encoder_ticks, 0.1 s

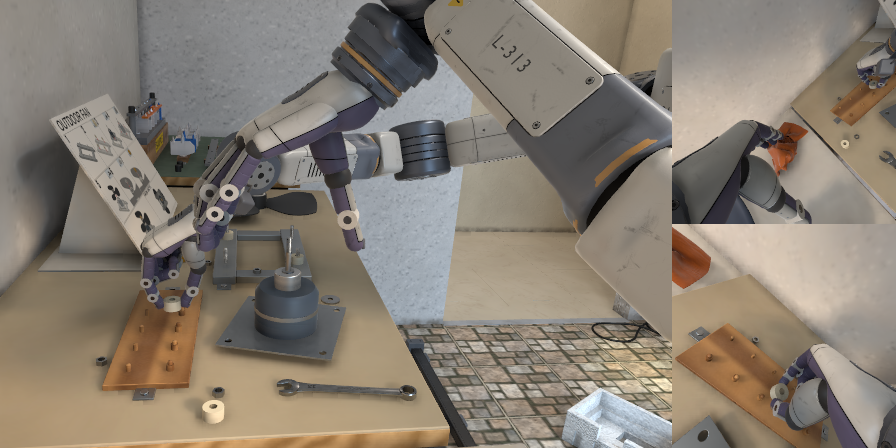R joints 71 20 -72 61 52 -58 29, 743 -98 51, 1 0 -100, 97 24 1, 8, tips 15 30 124, 15 63 125, 7 44 64, -10 41 57, -22 42 51. L joints 79 44 -56 111 58 -98 54, 567 187 258, 0 0 -100, -100 0 0, 96, tips 15 12 123, 21 -106 124, 4 -106 125, -13 -107 122, -28 -104 102. Torso joints 663. Base. Camera 534 639 414, -2 -95 -31, -100 0 6
2858,2273,1234,2744,2638,1390,2377,8,15,30,124,15,63,125,7,44,64,-10,41,57,-22,42,51,2943,2548,1416,3308,2711,931,2663,96,15,12,123,21,-106,124,4,-106,125,-13,-107,122,-28,-104,102,663,0,0,2048

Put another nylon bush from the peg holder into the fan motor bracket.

2860,2356,1237,2801,2669,1388,2363,0,16,38,122,16,57,123,7,45,63,-10,42,56,-21,42,51,2944,2548,1416,3308,2712,930,2663,96,15,12,123,21,-106,124,4,-106,125,-13,-107,122,-28,-104,102,662,0,0,2048
